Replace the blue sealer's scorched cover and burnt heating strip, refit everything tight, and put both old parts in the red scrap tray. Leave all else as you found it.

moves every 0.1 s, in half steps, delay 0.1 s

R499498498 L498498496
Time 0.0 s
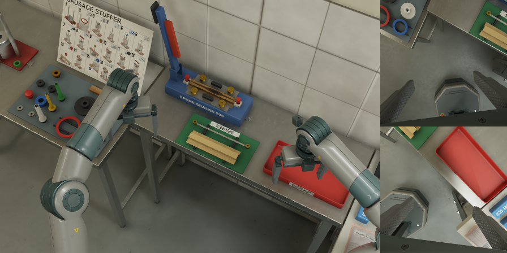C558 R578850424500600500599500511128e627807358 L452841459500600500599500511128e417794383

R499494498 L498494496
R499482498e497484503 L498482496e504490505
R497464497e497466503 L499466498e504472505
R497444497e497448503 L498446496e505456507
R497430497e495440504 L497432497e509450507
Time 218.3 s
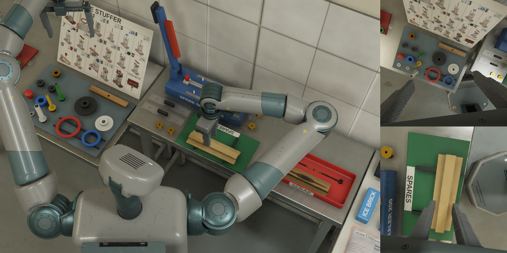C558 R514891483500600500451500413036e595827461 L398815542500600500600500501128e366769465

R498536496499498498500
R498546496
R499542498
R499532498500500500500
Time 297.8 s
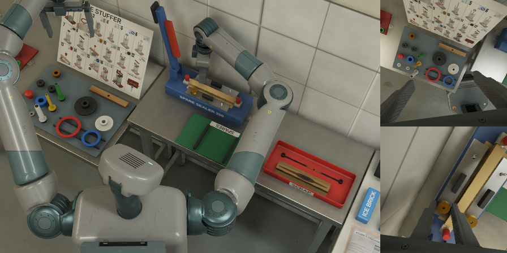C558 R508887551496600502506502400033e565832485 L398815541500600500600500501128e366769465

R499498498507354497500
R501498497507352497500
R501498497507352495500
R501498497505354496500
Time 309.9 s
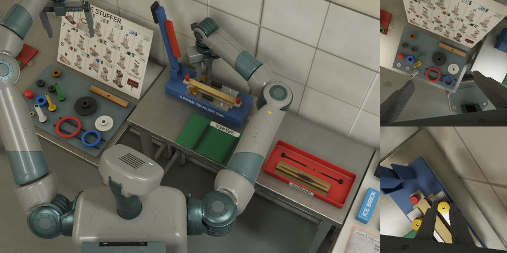C558 R508887551497600502599503510024e565833485 L398815541500600500600500501128e366769465

R499498498495646504491
R499498498495646504500
R499498498495648504500
R499498498495648504500
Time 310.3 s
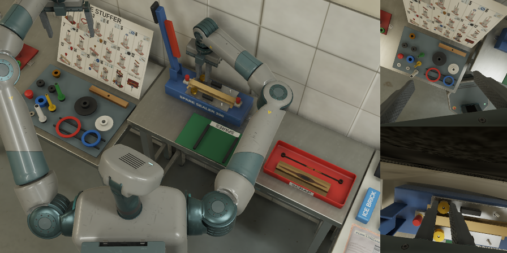C558 R508887551497600502576504435024e565832485 L398815541500600500600500501128e366769465

R499498498495646504500
R499498498495646504500
R499496498495646504500e496496502
R499496498495646504500
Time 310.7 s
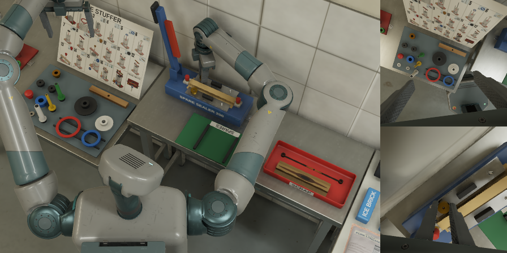C558 R508887551497600502504502400024e565833485 L398815541500600500600500501128e366769465

R499496498493646505500
R499496498493646505500
R499498498495632504500
R499498498498556501500
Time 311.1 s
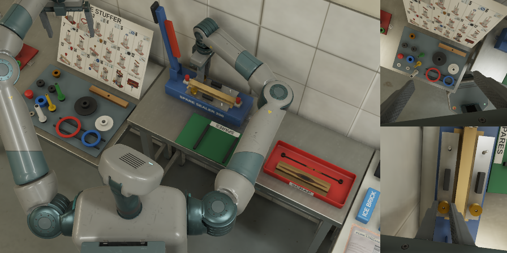C558 R508887551496600502430499428024e565832485 L398815542500600500600500501128e366769465

R499498498502468499510
R499498498504398498509
R499498498506368498500
R499498498506358498500
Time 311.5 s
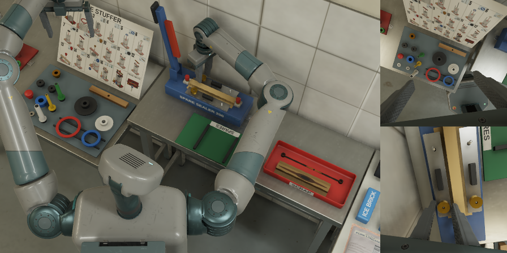C558 R508887551496600502440500420033e565832485 L398815542500600500600500501128e366769465

R499498498505354496500
R499498498505354496500
R499498498505354496500
R501498497506354498500
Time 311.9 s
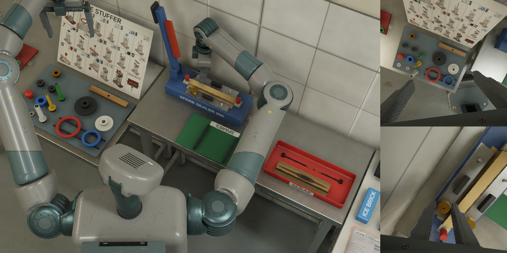C558 R508887551496600502516503401033e565833485 L398815541500600500600500501128e366768465

R501498497506354498500
R500498496506354498500
R498498496506354498500
R498498496507352495500
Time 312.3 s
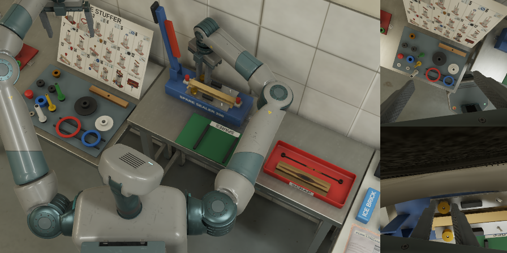C558 R508887551496600502583505444033e565833485 L398815541500600500600500501128e366768465

R499498498507352495500
R499498498507352495500
R499498498506368498500
R499498498502444499500
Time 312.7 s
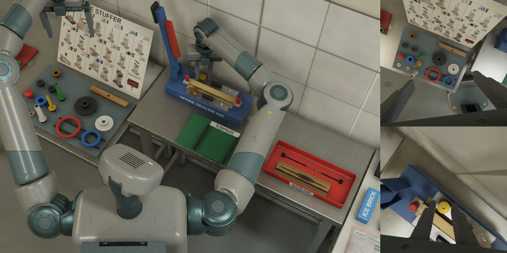C558 R508887551496600502597503523033e565833485 L398815541500600500600500501128e366768465

R501498497498534501483e494496502
R501498497496604502500
R499498498494634502500
R499498498495644504500
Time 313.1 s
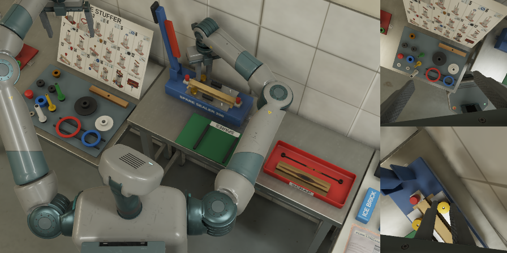C558 R508887551497600502599503510026e565832485 L398815541500600500600500501128e366769465

R499498498495646504500
R499496498495646504500
R499496498495646504500
R499496498495646504500
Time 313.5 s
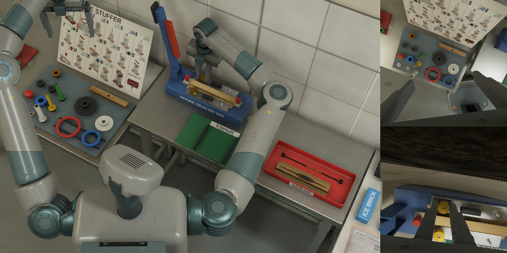C558 R508887551497600502576504435026e565833485 L398815541500600500600500501128e366769465

R499496498495646504500
R499496498495646504500
R499496498495646504500e496496502
R499496498495648504500
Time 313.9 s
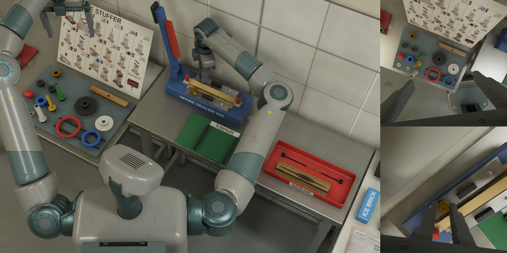C558 R508887551496600502504503400026e565833485 L398815541500600500600500501128e366769465

R499496498493648505500
R499496498493648505500
R499498498495632504500
R497498499498556501500
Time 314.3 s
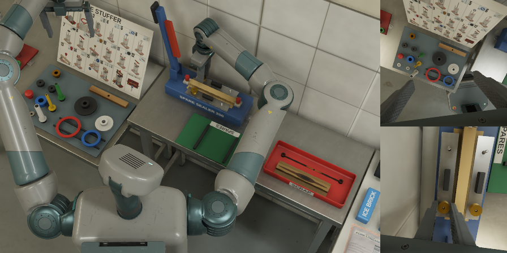C558 R508887551496600502430499429025e565832485 L398815541500600500600500501128e366769465

R497498499502468499510
R497498499504398498507
R499498498504366498500
R501498497506356498500
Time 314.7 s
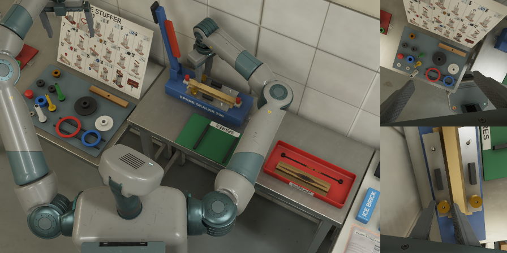C558 R508887551496600502439500420032e565832485 L398815542500600500600500501128e366769465

R501498497506354498500
R501498497506354498500
R499498498505352496500
R499498498507352495500
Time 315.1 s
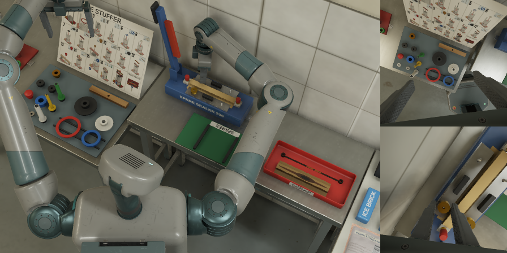C558 R508887551496600502516503401032e565833485 L398815541500600500600500501128e366769465

R499498498507354495500
R499498498506354498500
R501498497506354498500
R498498496506354498500
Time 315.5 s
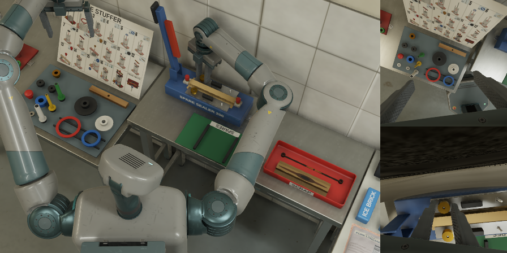C558 R508887551496600502583504444032e565833485 L398815541500600500600500501128e366769465

R501498497507354497500e498494501
R499498498507354495500
R499496498505360496500
R499496498503398497500
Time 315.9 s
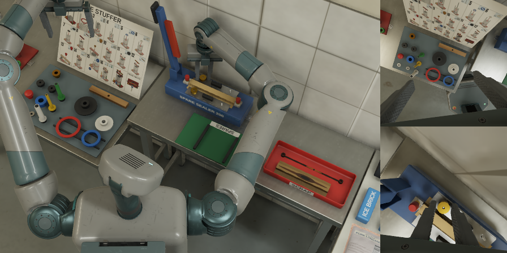C558 R508887551496600502597503522032e565832485 L398815541500600500600500501128e367769465

R499498498502442499500
hold
hold
hold
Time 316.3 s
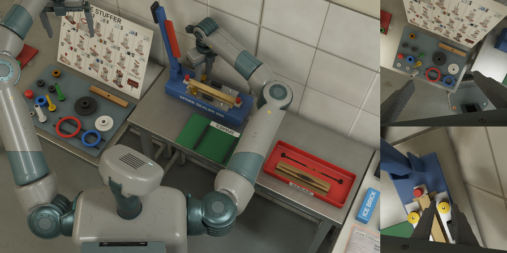C558 R508887551496600502584502555032e565832485 L398815542500600500600500501128e367769465

hold
R498498496498546501483
R500498496496592502500
R501498497494628502500
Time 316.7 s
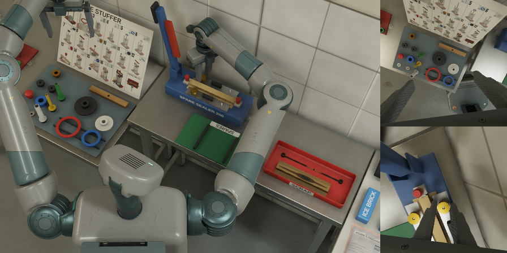C558 R508887551496600502593503538026e565832485 L398815542500600500600500501128e367769465

R498498496494642502500
R498498496495646504500
R498498496495646504500
R498498496495646504500
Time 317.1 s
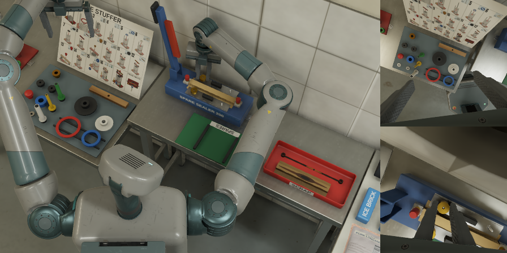C558 R508887551497600502592504460026e565832485 L398815542500600500600500501128e367769465

R498498496493646505500
R498498496495646504500
R498498496495646504500
R498498496495646504500
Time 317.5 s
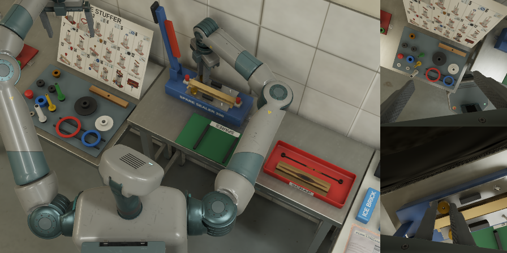C558 R508887551497600502534503406026e565832485 L398815541500600500600500501128e367769465

R499498498493648505500
R499498498493650505500
R499498498495648504500
R499498498494646502500e494496502
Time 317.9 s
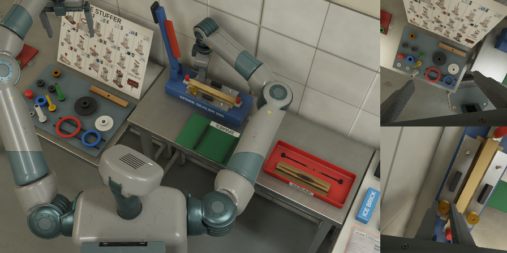C558 R508887551496600502455500411024e565833485 L398815541500600500600500501128e367769465

R499498498494632502500
R501498497498558501500
R499498498502472499510
R499498498504402498508
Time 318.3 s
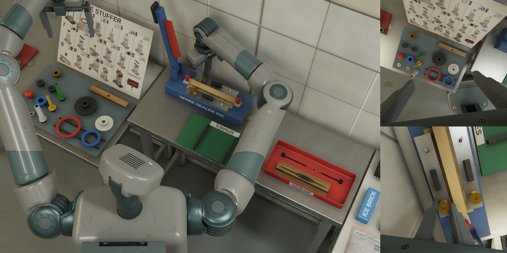C558 R508887551496600502422499437034e565832485 L398815542500600500600500501128e366769465

R499496498506370498500
R499496498506358498500
R501498497506356498500
R501498497506354498500
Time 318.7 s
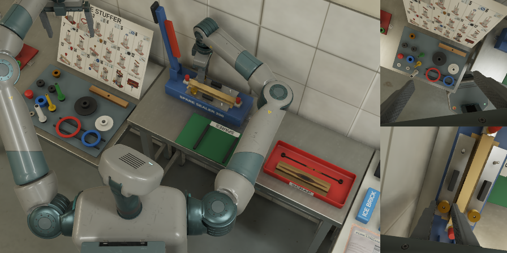C558 R508887551496600502486502401033e565832485 L398815542500600500600500501128e366769465

R501498497505354496500
R499498498507354495500
R499498498507354495500
R498498496506352498500
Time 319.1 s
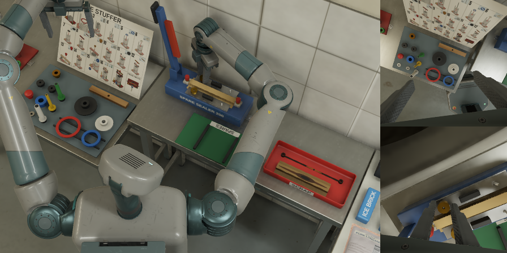C558 R508887551496600502562504422033e565833485 L398815542500600500600500501128e366769465

R499496498506352498500
R499498498506354498500
R499498498506354498500
R501498497505354496500
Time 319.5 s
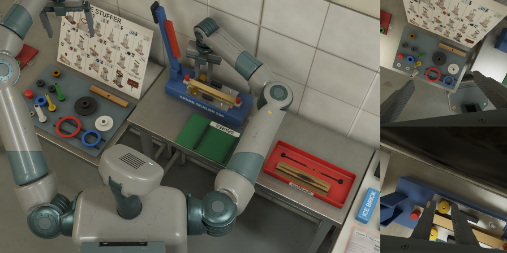C558 R508887551496600502600504492033e565833485 L398815541500600500600500501128e366769465

R501498497505366496500
R499498498504430498500
R499498498500506500483
R498498496498566501500e496494502
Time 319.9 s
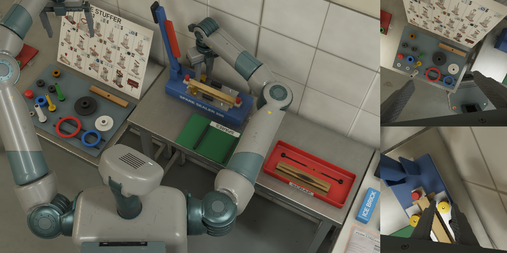C558 R508887551496600502591503540033e565833485 L398815542500600500600500501128e366769465

R498498496496586502500
R499498498498568501500
hold
R499498498500516500500
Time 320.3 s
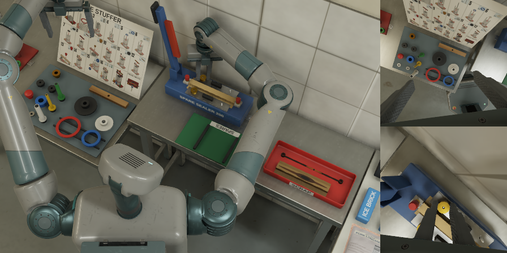C558 R508887551496600502600504502025e565832485 L398815541500600500600500501128e366768465

hold
hold
hold
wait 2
R499498498500528500500
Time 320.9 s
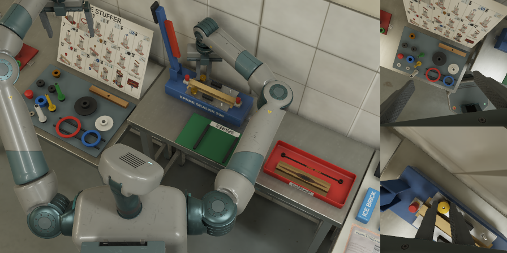C558 R508887551496600502600504500024e565832485 L398815542500600500600500501128e366768465

R499498498498552501500
R499498498498552501500
hold
hold
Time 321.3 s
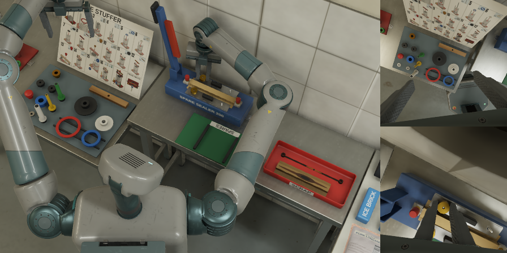C558 R508887551497600502597504478025e565832485 L398815541500600500600500501128e366768465

R498498496501508502500
hold
hold
hold
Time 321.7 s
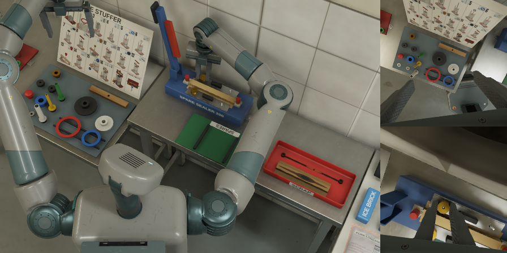C558 R508887551497600502597504475025e565832485 L398815542500600500600500501128e366768465

R499498498500502500510
hold
hold
hold
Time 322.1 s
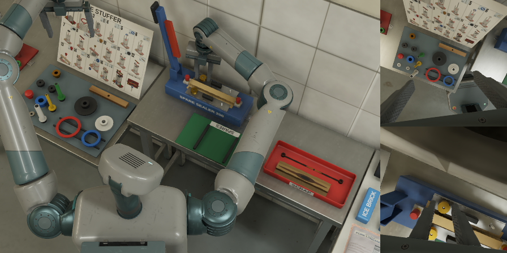C558 R508887551497600502597504475035e565832485 L398815541500600500600500501128e366768465

R499492498
R499484498
R509470492500504500500
R530458479498514501500
R558450462498524501500
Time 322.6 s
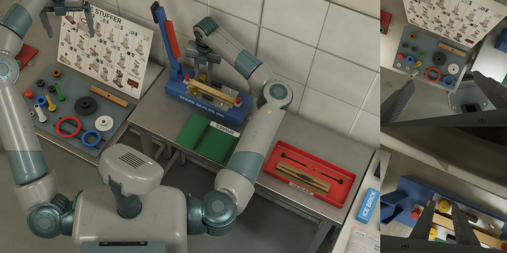C558 R509885551497600502596504473035e566831484 L398815542500600500600500501128e366768465

R588450445498534501500
R610458431497540499500
R622466424497544499500
R627478420497546499500
